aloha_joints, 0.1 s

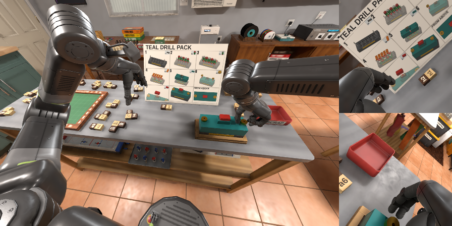R joints 125 20 -117 100 94 -102 147, 489 -155 55, 0 0 -100, 23 -97 0, 32, tips 15 24 124, 24 70 125, 6 70 125, -10 40 66, -21 39 59. L joints 80 54 -31 127 72 -115 54, 421 256 168, -1 0 -100, -100 0 1, 96, tips 15 12 123, 21 -106 124, 4 -106 125, -13 -107 122, -28 -104 102. Torso joints 210. Base. Head 18 40. Camera 136 27 414, 64 24 -73, 31 -95 -4
[1.393, 0.937, -0.540, 2.220, 1.254, -2.008, 0.937, 1.00, 0.015, 0.012, 0.123, 0.021, -0.106, 0.124, 0.004, -0.106, 0.125, -0.013, -0.107, 0.122, -0.028, -0.104, 0.102, 2.189, 0.355, -2.047, 1.740, 1.645, -1.775, 2.565, 0.33, 0.015, 0.024, 0.124, 0.024, 0.070, 0.125, 0.006, 0.070, 0.125, -0.010, 0.040, 0.066, -0.021, 0.039, 0.059, 0.210, 0.000, 0.000, 0.000, 0.314, 0.700]

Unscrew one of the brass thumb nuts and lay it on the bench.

[1.394, 0.937, -0.540, 2.220, 1.254, -2.008, 0.938, 1.00, 0.015, 0.012, 0.123, 0.021, -0.106, 0.124, 0.004, -0.106, 0.125, -0.013, -0.107, 0.122, -0.028, -0.104, 0.102, 2.207, 0.256, -2.139, 1.547, 1.899, -1.817, 2.810, 0.33, 0.015, 0.024, 0.124, 0.024, 0.070, 0.125, 0.006, 0.070, 0.125, -0.010, 0.040, 0.066, -0.021, 0.039, 0.059, 0.210, 0.000, 0.000, 0.000, 0.314, 0.700]
